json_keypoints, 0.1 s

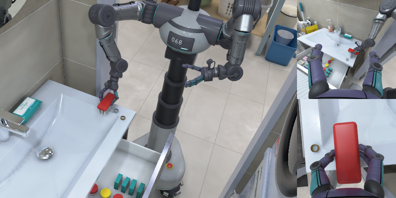R 322 -223 909, 53 -3 -85, -4 -100 1, 38, tips 0 -24 95, 8 26 96, -8 26 96. L 308 80 1177, 37 -90 -22, -92 -39 7, 83, tips 0 50 96, 8 -49 97, -8 -49 97. Camera 1209 181 1881, -70 -17 -69, -35 93 13
{"right": {"points": [257.9, -220.1, 1010.3, 322.8, -194.1, 908.5, 320.5, -252.5, 908.8], "thumb": [0.0, -24.1, 95.2], "index": [7.6, 25.6, 96.5], "middle": [-7.6, 25.6, 96.5]}, "left": {"points": [263.2, 188.7, 1203.3, 260.4, 60.0, 1181.2, 354.9, 100.6, 1173.6], "thumb": [0.0, 50.0, 96.0], "index": [7.6, -49.4, 96.7], "middle": [-7.6, -49.4, 96.7]}}

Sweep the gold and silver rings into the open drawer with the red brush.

{"right": {"points": [252.1, -223.7, 1005.6, 316.4, -205.4, 903.7, 314.7, -248.7, 904.0], "thumb": [0.0, 9.9, 77.1], "index": [7.6, -6.4, 84.4], "middle": [-7.6, -6.4, 84.5]}, "left": {"points": [263.2, 188.8, 1203.3, 260.4, 60.1, 1181.2, 355.0, 100.7, 1173.5]}}
